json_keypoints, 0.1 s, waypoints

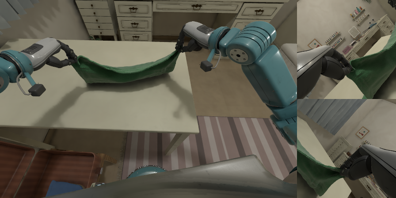R 543 -195 992, 47 18 -87, 80 32 50, 0, tips 15 38 125, 21 50 126, 4 47 124. L 543 191 983, 44 -23 -87, -77 40 -50, 0, tips 15 -50 120, 22 -54 124, 3 -52 123. Base. Head -10 58. Camera 164 -12 1279, 52 -9 -85, -17 -99 0
{"right": {"points": [486.7, -217.0, 1095.8, 534.8, -198.5, 986.9, 550.9, -192.1, 996.9], "thumb": [14.7, 38.2, 124.6], "index": [21.4, 50.4, 125.7], "middle": [3.7, 46.6, 123.7]}, "left": {"points": [490.0, 218.2, 1086.9, 535.6, 195.0, 977.8, 551.0, 187.1, 987.8], "thumb": [15.1, -50.1, 120.1], "index": [21.7, -54.1, 124.5], "middle": [3.0, -51.8, 123.2]}, "base": [0.0, 0.0, 0.000], "head": [-0.173, 1.012]}

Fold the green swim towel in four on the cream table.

{"right": {"points": [487.7, -216.6, 1096.6, 533.7, -198.3, 986.8, 550.7, -191.5, 997.1], "thumb": [20.2, 78.0, 102.4], "index": [17.8, 21.8, 109.9], "middle": [5.4, 36.4, 117.5]}, "left": {"points": [490.6, 218.1, 1086.1, 536.0, 194.9, 977.0, 551.5, 186.9, 986.9], "thumb": [19.8, -74.7, 104.7], "index": [19.2, -31.5, 112.5], "middle": [4.9, -43.8, 119.0]}, "base": [0.1, 0.0, 0.000], "head": [-0.171, 0.998]}
